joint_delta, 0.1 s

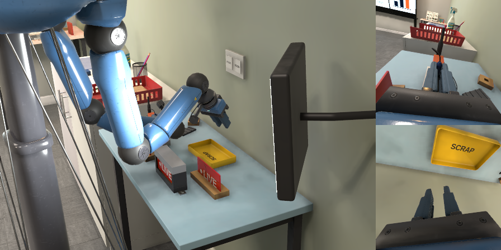R joints -11 2 118 0 -86 -5, 544 -129 176, 56 11 -82, -25 97 -5, 25. L joints -30 9 70 -79 -106 -76, 471 233 110, 20 97 -13, 98 -20 0, 11. Torso joints 725. Base. Camera -443 -1352 824, 52 76 -38, 81 -58 -5

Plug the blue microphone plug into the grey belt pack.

R500499500500501500500 L499504490501500506490 B500500500
